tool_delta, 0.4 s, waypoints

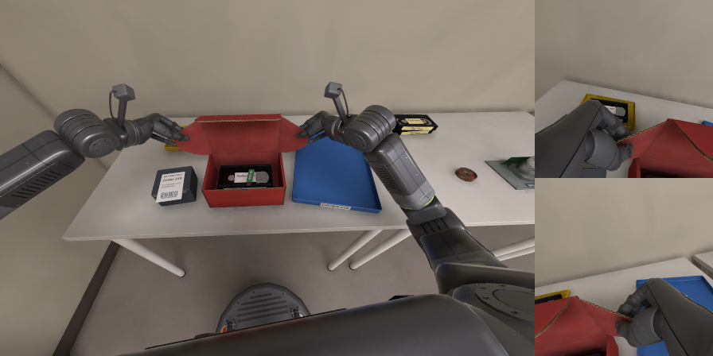R 101 339 454, -67 69 26, 36 0 93, 0, tips 14 39 124, 21 52 126, 4 53 125, -13 54 122, -27 50 110. L -249 338 440, 65 70 31, 43 0 -90, 0, tips 15 -37 124, 21 -51 126, 4 -52 125, -13 -52 122, -28 -50 109. Base. Head -9 49. Camera 550, 0 78 63, 100 0 0

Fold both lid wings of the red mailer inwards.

R512467513476501523501t502513495i499490496m500496498r501496498l500500500 L511533513524500476500t503487496i499509496m501505498r500501500l500501500 B500500500
